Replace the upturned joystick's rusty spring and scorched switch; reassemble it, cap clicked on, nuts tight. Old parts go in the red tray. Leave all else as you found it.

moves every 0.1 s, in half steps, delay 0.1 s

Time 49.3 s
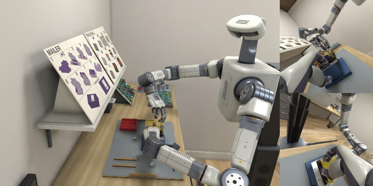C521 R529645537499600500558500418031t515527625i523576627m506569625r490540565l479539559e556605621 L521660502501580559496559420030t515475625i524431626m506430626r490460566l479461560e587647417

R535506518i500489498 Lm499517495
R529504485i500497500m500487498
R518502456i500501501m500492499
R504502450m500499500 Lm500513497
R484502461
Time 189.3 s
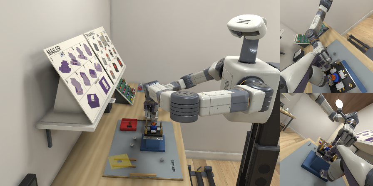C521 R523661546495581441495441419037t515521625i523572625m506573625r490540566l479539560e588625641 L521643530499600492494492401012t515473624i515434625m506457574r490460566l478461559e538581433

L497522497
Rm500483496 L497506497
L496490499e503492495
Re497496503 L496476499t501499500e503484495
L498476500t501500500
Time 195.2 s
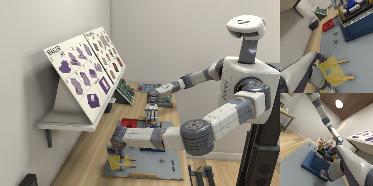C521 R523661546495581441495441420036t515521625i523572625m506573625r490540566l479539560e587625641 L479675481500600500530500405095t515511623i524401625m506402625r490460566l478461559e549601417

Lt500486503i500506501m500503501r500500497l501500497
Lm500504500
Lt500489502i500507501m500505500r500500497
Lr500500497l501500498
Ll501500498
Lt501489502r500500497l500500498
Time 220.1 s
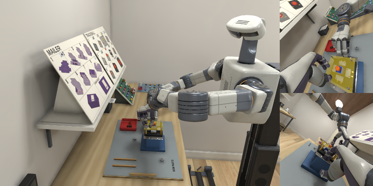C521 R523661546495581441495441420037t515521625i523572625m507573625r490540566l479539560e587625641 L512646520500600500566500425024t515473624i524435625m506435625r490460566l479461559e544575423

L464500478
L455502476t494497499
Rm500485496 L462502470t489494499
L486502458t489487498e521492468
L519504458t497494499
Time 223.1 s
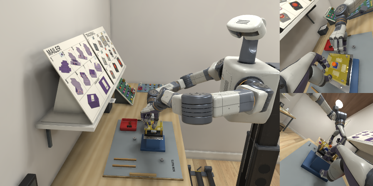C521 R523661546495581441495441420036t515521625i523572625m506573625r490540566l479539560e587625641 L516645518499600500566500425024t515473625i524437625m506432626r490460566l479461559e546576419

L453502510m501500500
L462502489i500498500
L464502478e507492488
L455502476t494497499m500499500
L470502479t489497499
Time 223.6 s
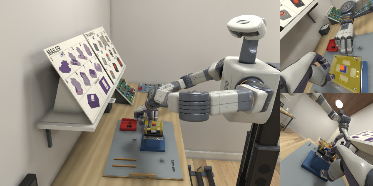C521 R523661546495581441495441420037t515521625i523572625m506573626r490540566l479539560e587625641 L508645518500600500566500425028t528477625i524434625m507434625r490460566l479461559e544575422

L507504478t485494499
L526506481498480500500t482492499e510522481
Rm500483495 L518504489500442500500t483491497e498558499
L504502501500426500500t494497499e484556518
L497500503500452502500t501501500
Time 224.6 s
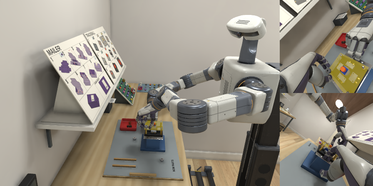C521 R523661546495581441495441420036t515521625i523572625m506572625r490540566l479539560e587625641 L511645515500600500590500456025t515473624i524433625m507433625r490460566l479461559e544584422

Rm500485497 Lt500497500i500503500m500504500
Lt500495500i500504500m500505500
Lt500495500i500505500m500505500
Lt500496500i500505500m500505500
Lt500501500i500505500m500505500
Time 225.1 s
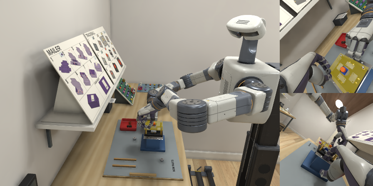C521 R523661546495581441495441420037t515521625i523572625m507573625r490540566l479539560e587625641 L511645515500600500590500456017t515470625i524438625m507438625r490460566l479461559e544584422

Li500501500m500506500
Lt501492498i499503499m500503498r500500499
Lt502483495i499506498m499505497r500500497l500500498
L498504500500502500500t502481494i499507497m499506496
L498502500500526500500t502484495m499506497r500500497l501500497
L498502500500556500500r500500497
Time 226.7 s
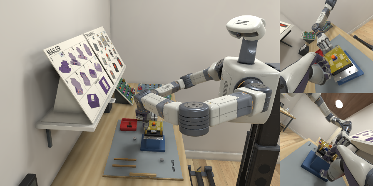C521 R523661546495581441495441420036t515521625i523572625m507572625r490540566l479539560e587625642 L511646515500600501498501400010t517466624i524439626m505444624r490458556l478459551e545585420

hold
L498502500500500500500
hold
Lt495481492m501504498r500499500
hold
L496502501500500500500
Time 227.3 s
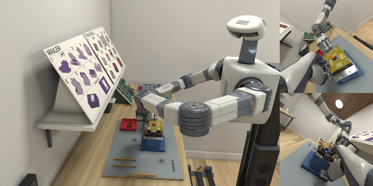C521 R523661546495581441495441420036t515521625i523572625m506572625r490540566l479539560e587625642 L511646515500600501498501400010t517466624i524439625m505444624r490458556l478458551e545585420

Rm499485497
Lt503484495i497515495
L500502500
Lt509488497i497516494m500504499
hold
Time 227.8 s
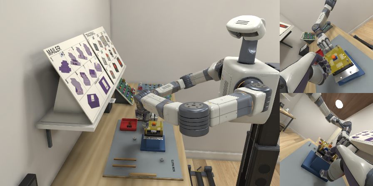C521 R523661546495581441495441420037t515521625i523572625m506573625r490540566l479539560e587625642 L510646515499600501498501400003t506461621i525440625m506445623r490457556l478458551e545586420

Lt506492498i497510497m500503499
L504502499498502499500t500498499i499501499m500500499
Rm499484496 L506502499t499502500i499498500m500498500
L504502501498502499500t500503500i500496500m500496500
Lt502508501i500493500m500491500r500501501l500501501
Lt507511502i500494500m500489501r500500503l500500503
Rm500485496 Lt510511502i499497500m500490501r500501504l501502505
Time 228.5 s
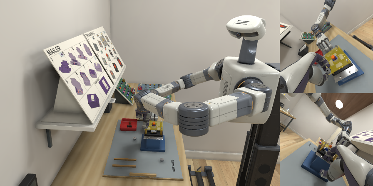C521 R523661546495581441495441420036t515521625i523572625m506572625r490540566l479539560e587625642 L511646515500600500497500400013t505466622i525435626m506440624r490457556l478458551e545585420

Lt507505501i499500500m500496501r500503505l501501503
Lt503501501r500503504l501502504
Lm500501500r500502503
Lm500501500r500500502
Rm500485497 Lr500500502l500500502
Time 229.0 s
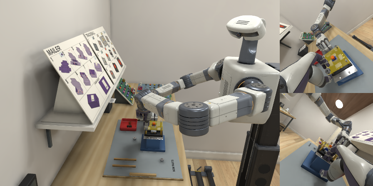C521 R523661546495581441495441420036t515521625i523572625m506572625r490540566l479539560e587625642 L511646515500600500497500400027t515474625i524432626m506432625r490461563l479461558e545585420

hold
Lr500499502
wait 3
L498498500t500501500i500499500m500499500
L498480499t500502500i500498500m500498500
L502460491
L520464464
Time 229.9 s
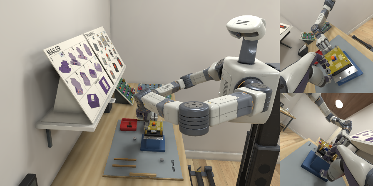C521 R523661546495581441495441420037t515521625i523572625m507573625r490540566l479539560e587625642 L511644515500600500497500400029t515475625i524431626m506432625r490460566l478461559e545585420

L541486434
L551514415e563498423
Rm499484496 L553540413
L548562420
L541576432
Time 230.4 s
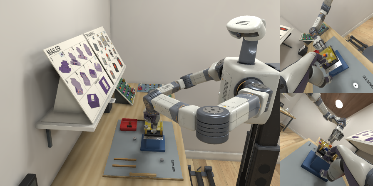C521 R523661546495581441495441420036t515521625i523572625m506573625r490540566l479539560e587625642 L522642498499600500497500400031t515476625i524430626m506431625r490460566l478461559e558583404

L531580449
L520578466
L512570481
L504556491e500514502
L499532496
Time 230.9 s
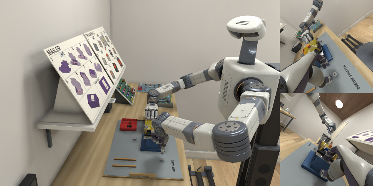C521 R523661546495581441495441420036t515521625i523572625m506572625r490540566l479539560e587625642 L530662486500600500497500400031t515476625i524430626m506431625r490460566l478461559e568591396

L496512501
hold
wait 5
L496500501
hold
hold
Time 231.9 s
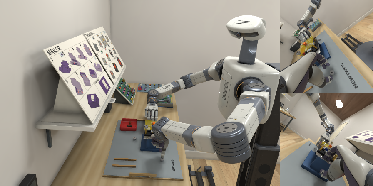C521 R523661546495581441495441420036t515521625i523572625m506573625r490540566l479539560e587625642 L530666486500600500497500400031t515476625i524430626m506431625r490460566l478461559e567592396

hold
L498512500
L498524499
L498532499
L498530500
L499526502
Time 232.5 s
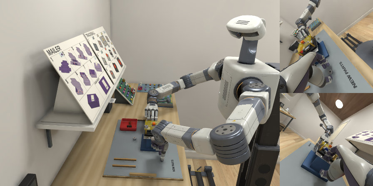C521 R523661546495581441495441420036t515521625i523572625m506572625r490540566l479539560e587625642 L530670485500600500497500400031t515476625i524430626m506431625r490460566l478461559e567593397

Rm500485496 L496522501
L496516501
L498512500
hold
hold
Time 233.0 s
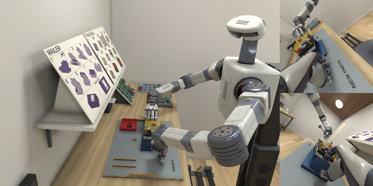C521 R523661546495581441495441420036t515521625i523572625m507572625r490540566l479539560e587625642 L530674486500600500497500400031t515476625i524430626m506431625r490460566l478461559e566596398

hold
Lt500495500i500504500m500503500
Lt500493500i500505500m500505500
Li500506500m500505500
Lt500495500i500506500m500505500
Rm499485497 Lt500495500i500506500m500505500
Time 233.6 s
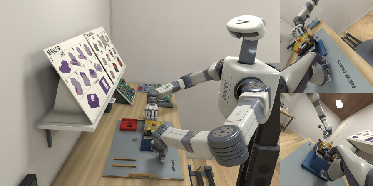C521 R523661546495581441495441420036t515521625i523572625m507572625r490540566l479539560e587625642 L530674486500600500497500400019t515470625i524436626m506436625r490460566l478461559e566596398

Lt500495500i500506500m500505500
Lt500499500i500502500m500501500
Lt501494498i499503499m500502499r500500499
Lt501489496i499504498m500503498r500500497l501499498
Lt502486496i499506498m500505498
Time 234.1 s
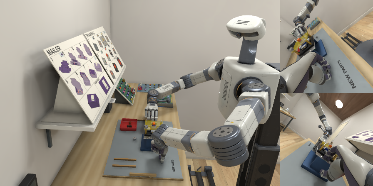C521 R523661546495581441495441420037t515521625i523572625m506573625r490540566l479539560e587625642 L530674486500600500497500400014t515468625i524440626m506439626r490460566l478461559e566596398

Lr500500497l501500497
Lt501489497m499505498r500500497l501500498
Li498507497r500500497l500500498
Lr500500497l500500498
hold
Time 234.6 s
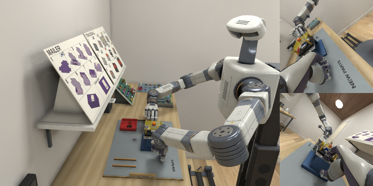C521 R523661546495581441495441420037t515521625i523572625m506573625r490540566l479539560e587625642 L530674486500600500497500400012t515466624i524440626m506439625r490460561l479460555e566596398

Lr500499497l500499498
hold
L498490500r500499498l500499498
L498474500
L497448503r500499498l500499498
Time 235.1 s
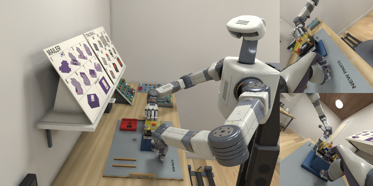C521 R523661546495581441495441420037t515521625i523572625m506573625r490540566l479539560e587625642 L531673486500600500497500400012t515466624i523440625m506439625r490459557l478459552e567595398

L496424507500502500500e504468493
L497404521e496460499
L497398536e485462508
L497404556500502498500e466464523
L498414575
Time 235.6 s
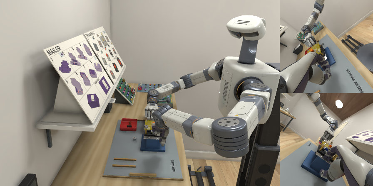C521 R523661546495581441495441420036t515521625i523572625m506573625r490540566l479539560e587625642 L530650491499600500496500400012t515466624i523440625m506439625r490458556l478458551e566588397

Rm500485496 L498438583500502498500
L496460585500502500500
L497486573500502500500
L497504554t500489496i499506498r499499500
L497512532
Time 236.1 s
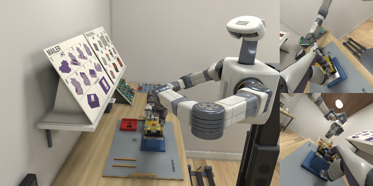C521 R523661546495581441495441420037t515521625i523572625m507573625r490540566l479539560e587625642 L531638511500600500494500400012t515466624i523440625m506439625r490458556l478458551e553581409

Rm499484496
hold
hold
hold
hold
L499508502500502500500e499494502
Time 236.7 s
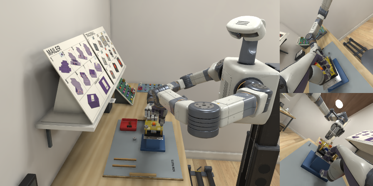C521 R523661546495581441495441420036t515521625i523572625m507572625r490540566l479539560e587625642 L531640513500600500494500400012t514466624i523440625m506439625r490457556l478458551e550582412

L498514500
Rm499485497 L496516501
L496516501
L496514501
L496512501
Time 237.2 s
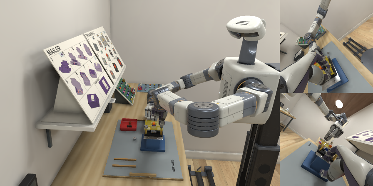C521 R523661546495581441495441420036t515521625i523572625m506573625r490540566l479539560e587625642 L531642513500600500493500400012t514466624i523440625m506439625r490457556l478458551e550582413

L498510500
L498510500500506500500t501490497m500506497
L496508501500538500500e491536513
L496504501500574498500
L496502501500596498500
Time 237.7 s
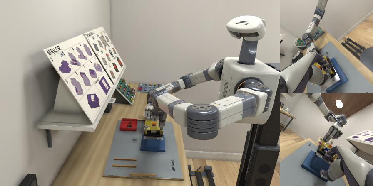C521 R523661546495581441495441420037t515521625i523572625m506573625r490540566l479539560e587625642 L531644513499600500483500402012t514466624i523440625m506439625r490457556l478458551e549586414

L496502501500604500500
L496502501500606500500e458510578
L496502501500604500500
L496502501500572498500
hold
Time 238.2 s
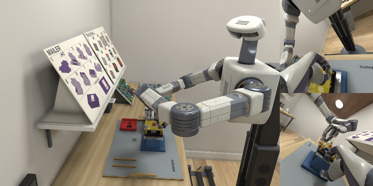C521 R523661546495581441495441420037t515521625i523572625m506573625r490540566l479539560e587625642 L530645513500600501412500453012t515467624i523440625m506439624r490457556l478458551e539592432

L498502499498506500500t499489497m500504499
hold
hold
hold
Rm500484496
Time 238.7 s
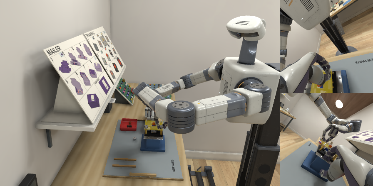C521 R523661546495581441495441420037t515521625i523572625m506573625r490540566l479539560e587625642 L531645513500600500406500466012t514467624i523440625m506439625r490457556l478458551e538592435

Lt501492498i500504499m500503499
L499502502t500498500i500501500m500501500
L499504502500494500500t500501500i500499500m500499500
L499504502500480500500t500503500i500496500m500496500
L496502501500466500500t500504500i500495500m500495500e513496468
L496502501502454500500
L493500506502452500500t500503500r500501501l500501501
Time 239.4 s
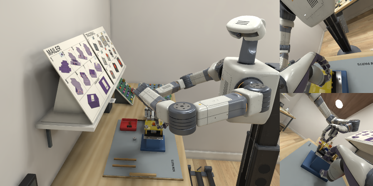C521 R523661546495581441495441420036t515521625i523572625m507572625r490540566l479539560e587625642 L531645514500600500412500453020t514471625i524437625m506436625r490457556l478458551e539592432

L476502520500468500500t501501500i500498500m500499500r501503503
Rm499485496 L462502528r500502506l501502505
L465502509r500501504l501501503e493496514
L480502478r500500503e505496488
L503500462r500500502l501501503e515496468
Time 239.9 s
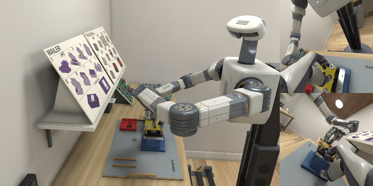C521 R523661546495581441495441420037t515521625i523572625m506573625r490540566l479539560e587625642 L525645517500600500425500434025t514473625i524434625m506434625r490460561l478460555e539592431

L521502460r500500502e519496460
L529504452i501507499r500500502
L524502455i501512498m501500500r500500502l500500502
Rm499483496 L530504480i500509499m501508498r500500502
L534504512i500501500m501513497
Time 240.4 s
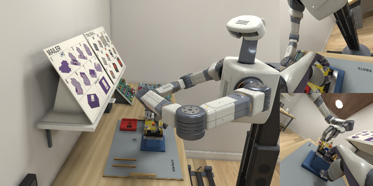C521 R523661546495580441495441420037t515521625i523572625m506574625r490540566l479539560e587625642 L530645508500600500425500434030t515473625i524433625m505423628r490460564l479461558e544591422

Rm500484496 L528502538i500498500
L513502546m500501500
L492502541m500498500
L477502532l500500501e482496535
L474502535m500499500e483496533
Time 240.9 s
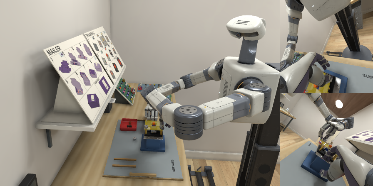C521 R523661546495581441495441420036t515521625i523572625m506572625r490540566l479539560e587625641 L536645514500600500425499434025t517474625i524434625m506435625r490460565l479461559e542592426

L471502540t490497499e484498535
Rm499487498 L458500523t488493498
L452500497t490488497
L459502469t498496499
L477502458t501500500
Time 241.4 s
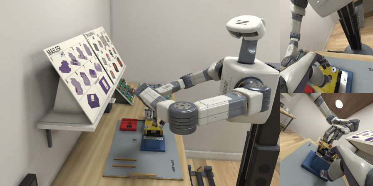C521 R523661546495580441495441420037t515521625i523572625m506574626r490540566l479539560e587625642 L527645519500600500425500434024t513473624i524434625m506433625r490460566l478461560e539592432

L502502458t503502501
L521502462i500502500
L529504452i501508499e523492453
L523504453i500512498
Rm500483495 L530506478i499509499
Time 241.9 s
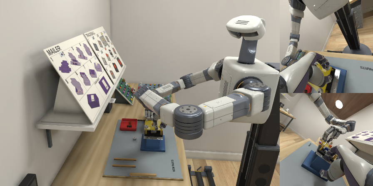C521 R523661546495580441495440420037t515521625i523572625m506574626r490540566l479539560e587625642 L529644511499600501425500434031t515474624i524429626m505426627r490460566l478461560e543591424

Rm500483495 L532504515i500501500m501512497
L527502541i500498501m500505499
L513500546m500501500
L494500541m500498501
L477502532i500499500
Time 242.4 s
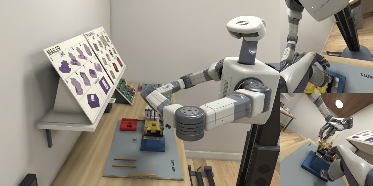C521 R523661546495581441495441420036t515521625i523572625m506572625r490540566l479539560e587625642 L536645512500600500425500434024t515474624i524434625m506435625r490460566l478461560e542592424

L474502535t496497499
Rm500486497 L473502540t491495499
Rm500487498 L460500522t488490499e489494523
Rm500487498 L453502495t492488498
L459502469t499497500
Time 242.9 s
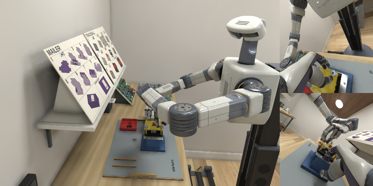C521 R523661546495581441495441420036t515521625i523572625m507572625r490540566l479539560e587625642 L530645520500600500425500434027t514475625i524433626m507433626r490460566l478461560e539592432

L477502458t502501500
L502500458t503502501
L521502462
L529504452t501501500i501509499
L525502453i500512498e523496459
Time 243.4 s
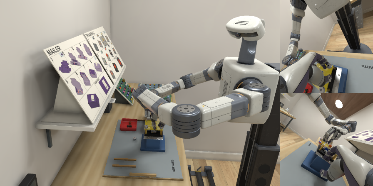C521 R523661546495580441495441420037t515521625i523572625m507574626r490540566l479539560e587625642 L527645512500600500425500434030t514473625i523424627m506433626r490460566l478461560e542592426

Rm499482495 L532504478i500510498m501509498e513492476
L532504515i500501500m500513497
L527504541i500498500m500505498
Rm499486497 L512500549m500500499
L494502541i500498500m500498500
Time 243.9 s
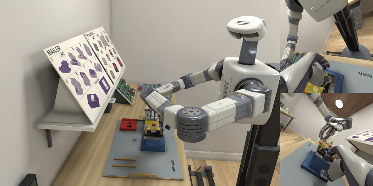C521 R523661546495581441495441420036t515521625i523572625m507572625r490540566l479539560e587625642 L535645511499600500425500434023t515473624i524435625m506435625r490460566l478461560e543591423

L479502532m500498501
L474502535
L476502535t490496499
L480502503t488492499
Rm499487498 L488502468t491487498e512494474
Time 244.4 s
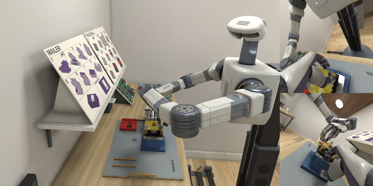C521 R523661545495581441495441419035t515521625i523572625m506570624r490540566l479539560e587625642 L532645518499600500425499434035t520483626i524433625m507433625r490460566l478461560e539592431

Rm499486497 L493500463t496491498
Lt499495499
Lt503501500
Rm500486497 L495502503t505503501
Lt504503501
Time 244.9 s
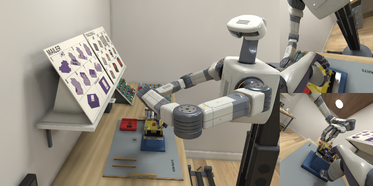C521 R523661546495581441495441419036t515521625i523572625m506572625r490540566l479539560e587625641 L531645514500600500425500434022t511470623i524433625m507433625r490460566l478461560e541591427

L489502507
L473502523
L461502526
L467502502
L485502473
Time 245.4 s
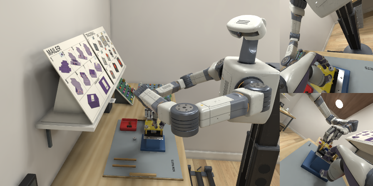C521 R523661546495581441495441420036t515521625i523572625m506572625r490540566l479539560e587625641 L527645517500600500425500434025t515473624i524433625m507433625r490460566l478461560e539592431

L507502461
L522504457
Rm499484496 L527504450i501509499e523492453
L525504459i500512498
Rm500483496 L532504486i500506499m501511497
